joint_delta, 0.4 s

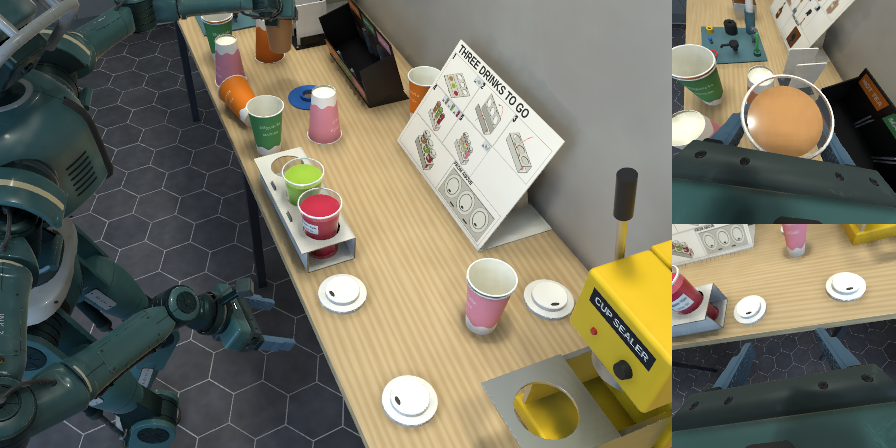R joints 70 86 -95 135 -154 38 62, 434 -281 974, 74 21 -64, 28 -96 1, 85. L joints 76 66 -74 68 -148 81 83, 533 675 1054, 19 77 -61, 97 -23 2, 83. Torso joints 436. Base. Camera 432 -986 1927, 11 70 -71, 99 -15 0

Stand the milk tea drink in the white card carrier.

R500501500500499499500500 L491597521763535511468492 B500500500
